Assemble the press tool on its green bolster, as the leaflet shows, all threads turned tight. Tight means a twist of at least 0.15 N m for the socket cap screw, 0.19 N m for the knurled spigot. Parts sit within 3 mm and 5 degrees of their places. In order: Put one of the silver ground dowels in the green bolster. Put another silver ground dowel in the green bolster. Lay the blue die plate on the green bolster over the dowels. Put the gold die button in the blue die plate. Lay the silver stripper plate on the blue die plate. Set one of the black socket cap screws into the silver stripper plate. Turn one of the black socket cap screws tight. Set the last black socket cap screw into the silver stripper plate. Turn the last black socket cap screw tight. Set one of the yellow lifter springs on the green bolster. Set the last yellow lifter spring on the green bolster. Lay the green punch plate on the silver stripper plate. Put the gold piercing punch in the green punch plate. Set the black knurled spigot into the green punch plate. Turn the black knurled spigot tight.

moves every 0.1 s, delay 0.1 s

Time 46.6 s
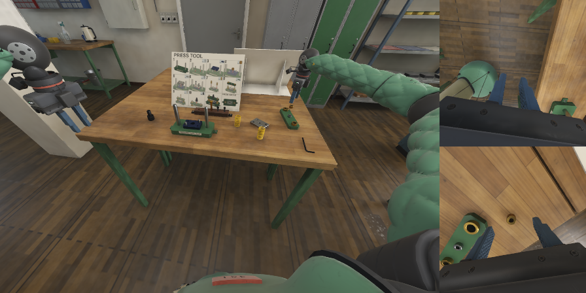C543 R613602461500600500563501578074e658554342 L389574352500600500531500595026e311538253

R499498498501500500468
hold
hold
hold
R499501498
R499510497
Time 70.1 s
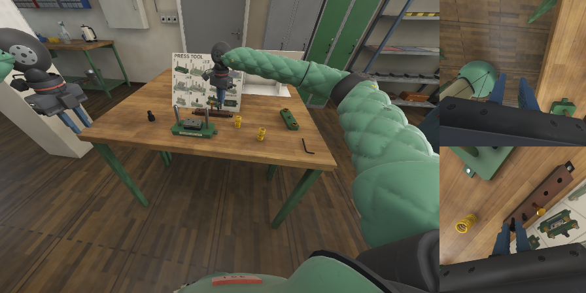C543 R502591432500600500422500562012e614551372 L389575351500600500531500595026e312537253

R468492473500455500500
R469493473500455500500
R472495471499456500500
R474495469499456500500
R476495467500455500500
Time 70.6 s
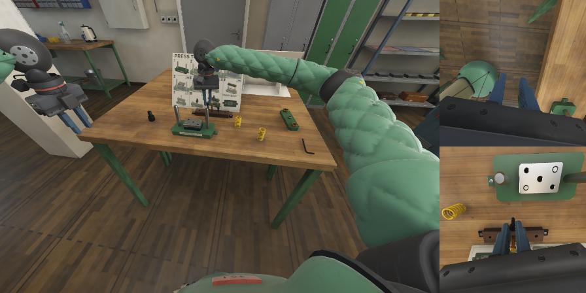C543 R486588418500600500401500488012e605549376 L390576352500600500531500595026e312537253

R479494465500455500500
R484494463500458500500
R489495465500462500500e490501503
R494496471499470500500e493500502
R498497481499482500500
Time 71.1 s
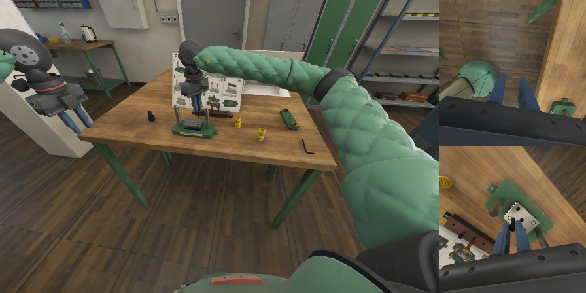C543 R477586401500600501434501425012e600550378 L390576352500600500531500595026e312538253

R500498490499492500500
R501498497500498500500
hold
R501499499
R501501499
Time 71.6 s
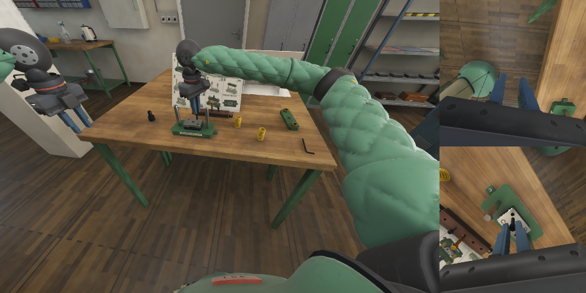C543 R477586397501600500444500417012e600549378 L390576352500600500531500595026e312537253

R501507499
R502511499
R502512499500500501500
R501509499
R501505499
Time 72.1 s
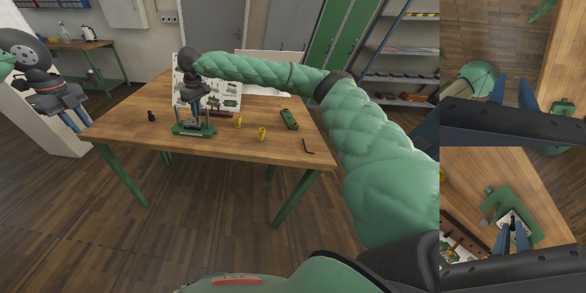C543 R477591397500600500444500417012e600551378 L390576352500600500531500595026e312537253

R501501499
R501501499
R501501500
R501501500
R501501499
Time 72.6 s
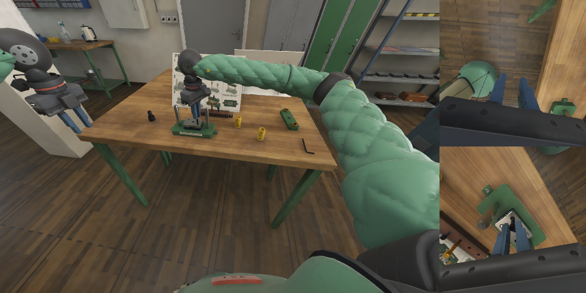C543 R477592397500600500444500417012e601552378 L390575352500600500531500595026e312537253

hold
hold
hold
R502504499500493500500
R501510499500487500500
R501513500500484500500
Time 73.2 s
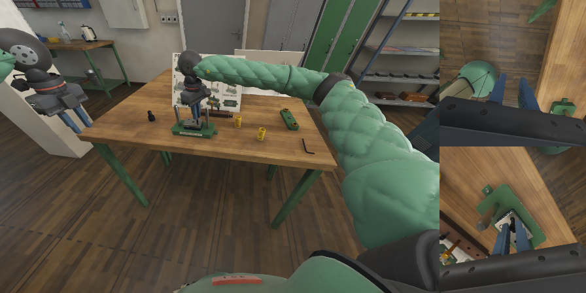C543 R477593397500600500446500416012e601553378 L390575352500600500531500595026e312537253

R501512500500485500500
R501510499500489500500
R501506499500498500500
R501502499500521500500
R501500499500543500500
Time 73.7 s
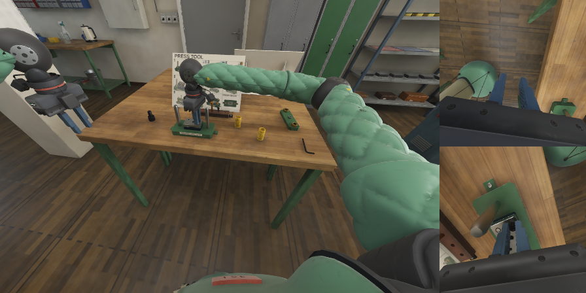C543 R476600397500600500464500407012e601556377 L390576352500600500531500595026e312537253

R501500499500555500500e497501501
R501500499500557500500
R501500499500558500500
R501500499500557500500
R501500499500557500500
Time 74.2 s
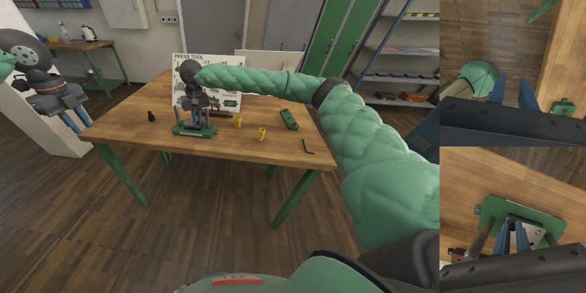C543 R476600397500600500405500470012e601556378 L390576352500600500531500595026e312537253

R501500499500557500500e497501501
R501500499500558500500
R502500499501558500500
R502500499500558500500
R502500499500558500500
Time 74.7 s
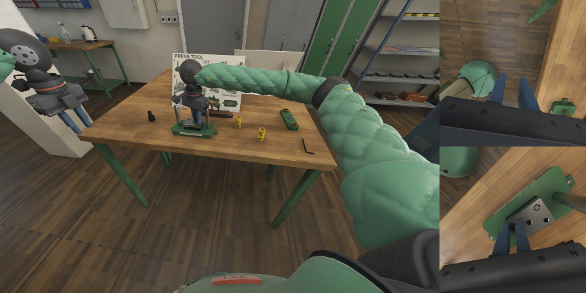C543 R476600397500600500424500565012e601556378 L390576352500600500531500595026e312537253

R502500499500558500500
R502500499500558500500e497500501
R502500499500559500500
R502500499500558500500
R502500499500558500500
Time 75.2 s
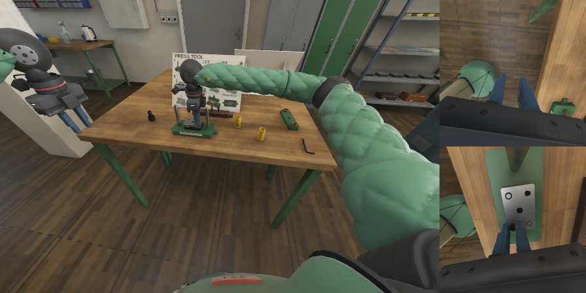C543 R476600398500600500516500599012e601555377 L390575352500600500531500595026e312537253

R502500499500558500500
R502500499500558500500
R502500499500558500500e495500502
R502500499500557500500
R502500499500557500500
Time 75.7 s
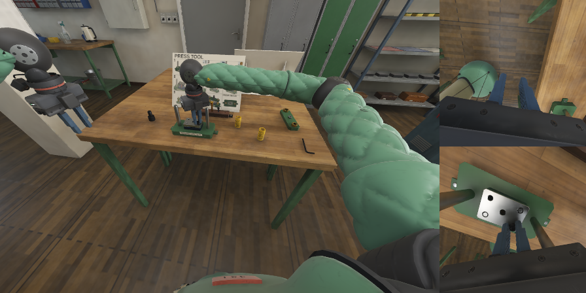C543 R476599398500600500593500537012e601555377 L390575352500600500531500595026e312537253

R502500499499557500500
R501500499499558500500
R501500499500558500500
R501500499500557500500
R501500499500558500500e497499501
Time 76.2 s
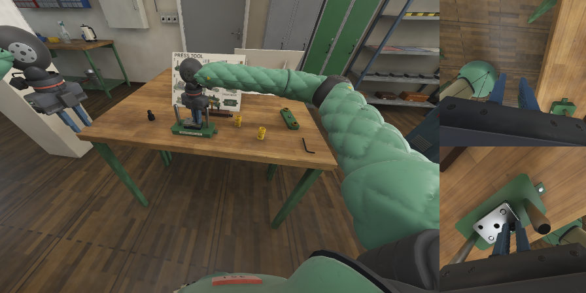C543 R476599398500600500580500440012e601555378 L390574352500600500531500595026e312537253

R501500499500554500500
R501500499500535500500
hold
hold
hold
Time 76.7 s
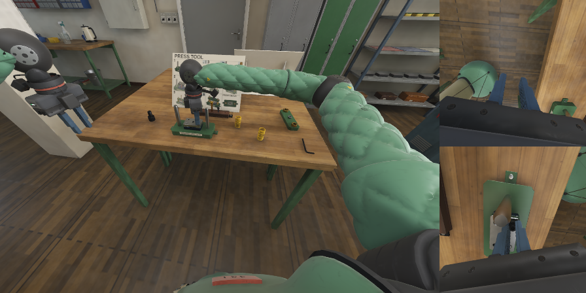C543 R476600398500600500521500402011e601555378 L390576352500600500531500595026e312537253

R501500499500499500510
hold
hold
hold
R501498499500488500500
R502498499500467500500
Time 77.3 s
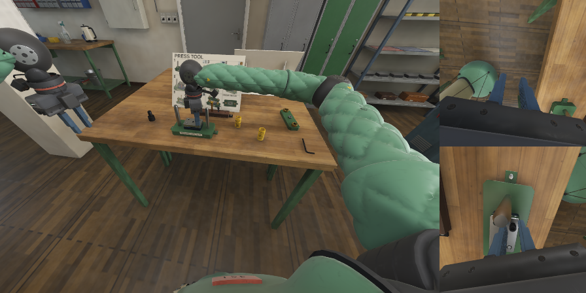C543 R476600397500600500521500402021e601555377 L390575352500600500531500595026e312537253

R501498499500450500500
R501498499500444500500
R501498499500443500500
R501498499500443500500
R501498499500444501500e496502501
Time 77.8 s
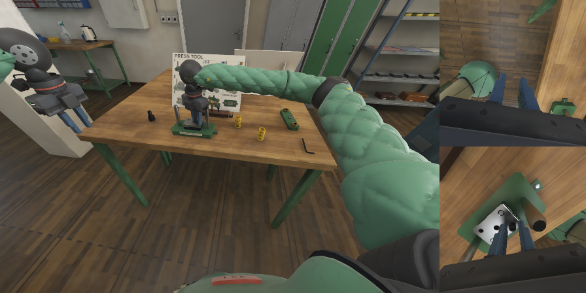C543 R476600397500600500585500448021e601556377 L390575352500600500531500595026e312537253

R501498499500443501500
R502498499500443500500
R501498499500443500500
R501498500500443500500
R501498500500443500500e497502501
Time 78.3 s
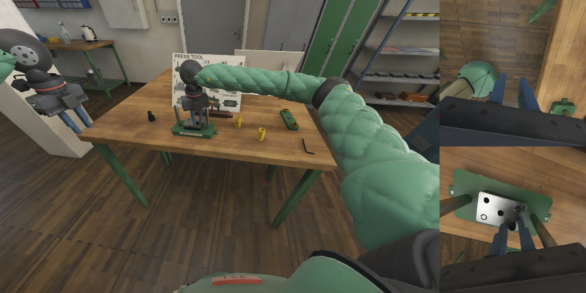C543 R476600397500600500590500544021e601556377 L390576352500600500531500595026e312537253

R501499499500443500500
R501498499500444500500
R501499499500444500500
R501498499500443501500
R501499499500442500500e497502501
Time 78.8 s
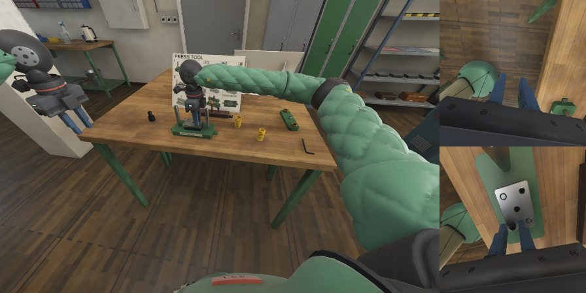C543 R476600398500600500511500599021e601557378 L390576352500600500531500595026e312538253

R501499499500442500500
R501499499500444500500
R501498499500443500500
R502499499500444500500
R501499499500443500500e497502501
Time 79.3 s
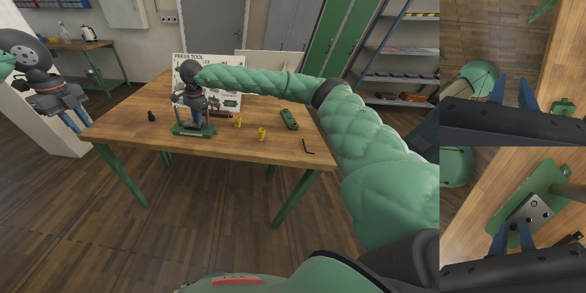C543 R476600397500600500421500562021e601557377 L390576352500600500531500595026e312537253

R501499499500444500500
R501499499500444500500
R501499499500443500500
R501499500500442500500
R501499500500444500500e497501501
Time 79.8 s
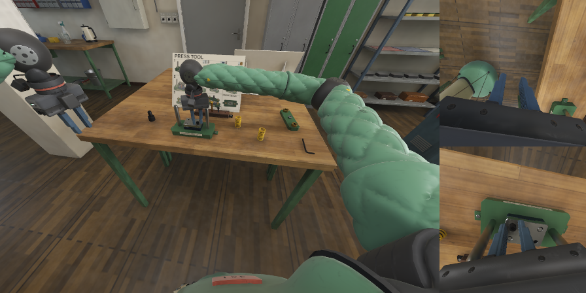C543 R476600397500600500406500466021e601557377 L390576352500600500531500595026e312537253

R501499499500443500500
R501499499500455500500
R501499499500477500500
hold
hold
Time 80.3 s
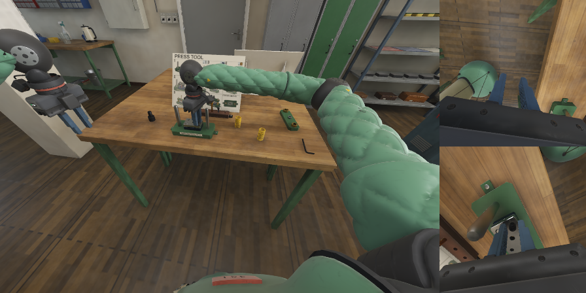C543 R476600397500600500459500409021e601557377 L390576352500600500531500595026e312537253

hold
R502499499500500500478
hold
hold
R501498499
hold
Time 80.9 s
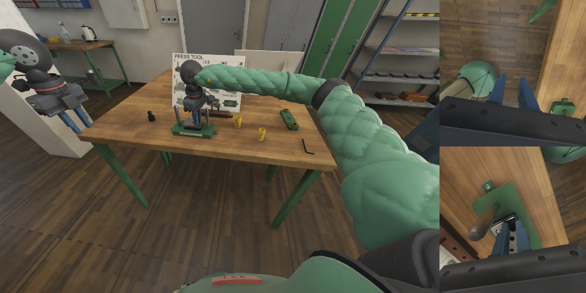C543 R477600397500600500460500408012e601557377 L390576352500600500531500595026e312537253

hold
R501498499500512500500
R501498499500534500500
R501498499500550500500
R501498499500556500500e497501501
